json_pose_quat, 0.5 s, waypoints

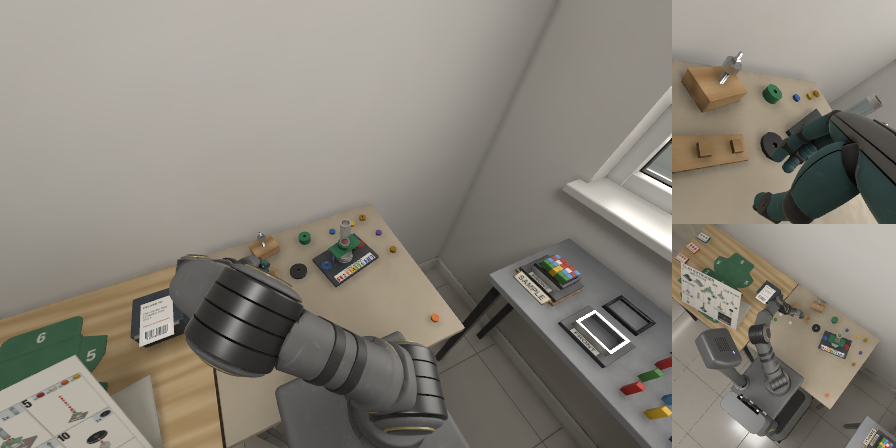R 449 169 114, 4 -2 -100, 49 -87 3, 31, tips 13 17 104, 18 61 105, 3 61 105. Base. Camera 12 128 749, 62 -27 -74, -40 -92 0
{"arm": {"position": [0.449, 0.169, 0.114], "rotation": [0.014, 0.967, 0.253, 0.016], "gripper": 0.031, "thumb": [0.013, 0.017, 0.104], "index": [0.018, 0.061, 0.105], "middle": [0.003, 0.061, 0.105]}, "base": [0.000, 0.000, 0.000]}

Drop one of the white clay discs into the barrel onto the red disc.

{"arm": {"position": [0.432, 0.278, 0.046], "rotation": [0.012, 0.955, 0.296, 0.019], "index": [0.018, 0.062, 0.105], "middle": [0.003, 0.060, 0.105]}}
